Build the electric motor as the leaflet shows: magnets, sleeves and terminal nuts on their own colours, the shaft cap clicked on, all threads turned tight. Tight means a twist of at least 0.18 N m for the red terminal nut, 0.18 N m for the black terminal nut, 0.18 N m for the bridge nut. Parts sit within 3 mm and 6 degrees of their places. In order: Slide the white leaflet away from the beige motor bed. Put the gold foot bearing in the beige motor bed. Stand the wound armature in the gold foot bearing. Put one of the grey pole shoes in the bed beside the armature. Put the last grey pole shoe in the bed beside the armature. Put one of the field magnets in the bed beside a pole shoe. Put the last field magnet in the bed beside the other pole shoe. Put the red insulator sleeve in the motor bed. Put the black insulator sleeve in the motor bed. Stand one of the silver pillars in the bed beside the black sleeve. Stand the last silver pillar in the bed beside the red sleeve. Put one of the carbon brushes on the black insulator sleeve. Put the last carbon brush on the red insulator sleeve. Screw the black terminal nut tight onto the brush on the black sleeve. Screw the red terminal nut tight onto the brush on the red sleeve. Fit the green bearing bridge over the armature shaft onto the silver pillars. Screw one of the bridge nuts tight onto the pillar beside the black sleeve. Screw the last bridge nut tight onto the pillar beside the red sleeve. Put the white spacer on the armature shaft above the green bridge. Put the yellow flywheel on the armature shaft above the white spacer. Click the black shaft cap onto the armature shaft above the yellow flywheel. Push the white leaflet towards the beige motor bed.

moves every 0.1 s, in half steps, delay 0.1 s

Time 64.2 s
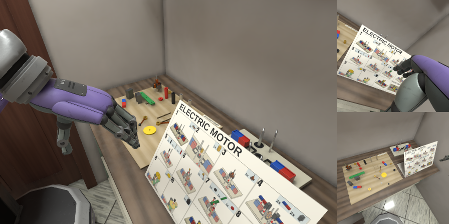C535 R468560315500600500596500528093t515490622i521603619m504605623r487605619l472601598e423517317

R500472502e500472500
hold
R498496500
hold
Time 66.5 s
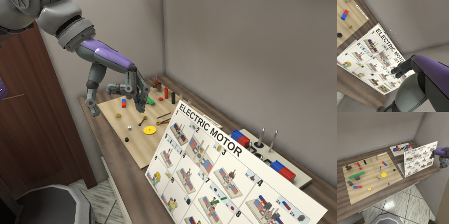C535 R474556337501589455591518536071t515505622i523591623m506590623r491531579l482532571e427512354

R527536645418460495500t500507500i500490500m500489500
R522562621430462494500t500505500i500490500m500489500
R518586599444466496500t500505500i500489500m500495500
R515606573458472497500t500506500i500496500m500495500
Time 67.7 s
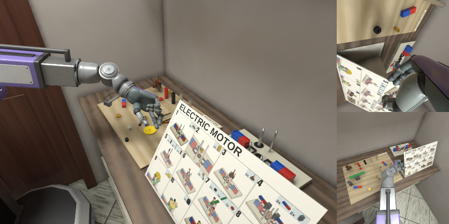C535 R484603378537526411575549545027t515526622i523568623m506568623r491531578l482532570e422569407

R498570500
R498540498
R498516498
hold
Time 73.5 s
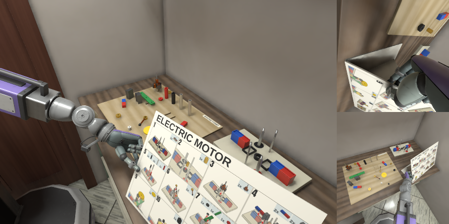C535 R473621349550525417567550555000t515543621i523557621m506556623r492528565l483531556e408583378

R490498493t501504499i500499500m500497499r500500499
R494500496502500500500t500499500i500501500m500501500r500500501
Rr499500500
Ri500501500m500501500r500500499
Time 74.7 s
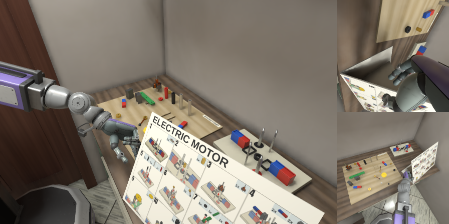C535 R468616355539540417572543555031t515526622i524574623m506570623r491530574l482531565e406575383

Ri500498500r500501503l500501502
Ri500498500r500501503l500501505
Ri500498500
R500488498i500498500
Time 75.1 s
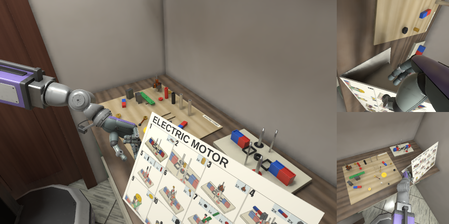C535 R467616356538541417572543554031t515525622i524572623m506570623r491531577l482532568e406574384

R502466498l500500502
R504444498
R508428499
R510418499
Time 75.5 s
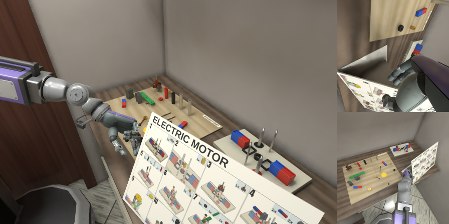C535 R468609356538541417572543554030t515525622i524570623m506570623r492531579l482532570e406570384

R512412499
R508412497500502500500
R506410498
R502406498
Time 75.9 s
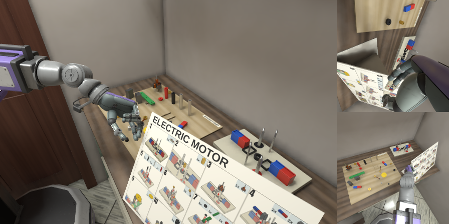C535 R470593356537542417572543554030t515525622i524570623m506570623r492531579l482532570e408557384

R498402500
R494400500500502500500
R490398501
R488396501502502500500
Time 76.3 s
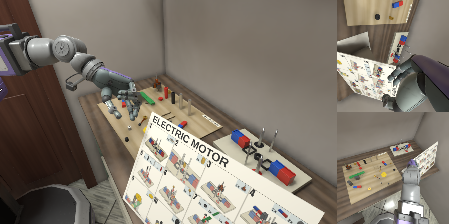C535 R470574356537542417573543554030t515525622i524570623m506570623r492531579l482532570e408542384

R488392501502504500500
R490388503504506500500
R496382504506508502500
R500420506510512503500
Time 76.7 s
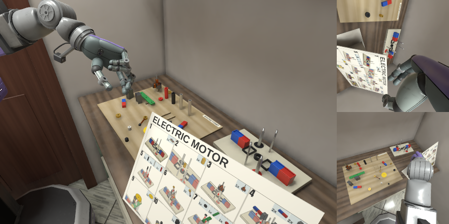C535 R467553357535544417574541553030t515525622i524570623m506570623r492531579l482532570e407525385

R505486510518520503500
R505554512520520503500
R503592510514514501500
R498592504506506502500
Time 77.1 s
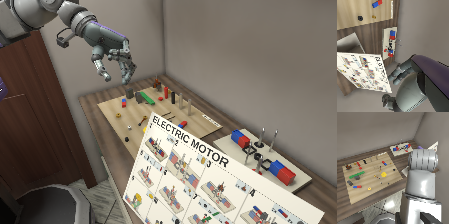C535 R468553359525554419579537549030t515525622i524570623m506570623r492531579l482532570e411518386

R498576500
R498550500
R500524500
hold
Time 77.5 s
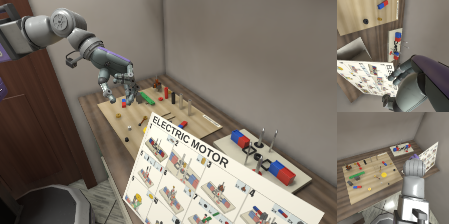C535 R468567359523555420579537548030t515525622i524570623m506570623r492531579l482532570e412530386

hold
hold
B503498503
B510491510
B521481521
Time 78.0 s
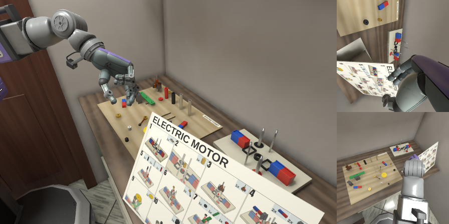C535 R468567360524555420579537549030t515525622i524570623m506570623r492531579l482532570e412530386

B532473532
B541466540
B546462545
B547461546
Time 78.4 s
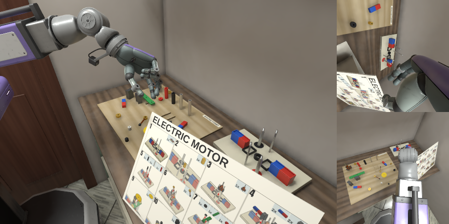C535 R487567369531555423574537556030t515525622i524570623m506570623r492531579l482532570e426530389

B546463545
B542466541
B533473533
B522481522
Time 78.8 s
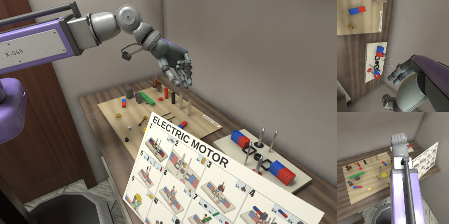C535 R511567384540555427566537565030t515525622i524570623m506570623r492531579l482532570e447530397

R492496501 B510491511
hold
hold
hold
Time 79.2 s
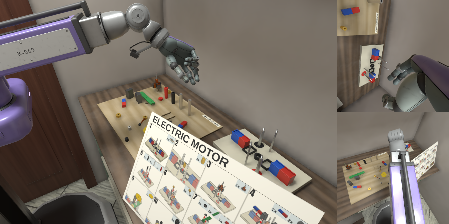C535 R514567388543555428565537567030t515525622i524570623m506570623r492531579l482532570e453530400

hold
hold
hold
R498498510515514505500
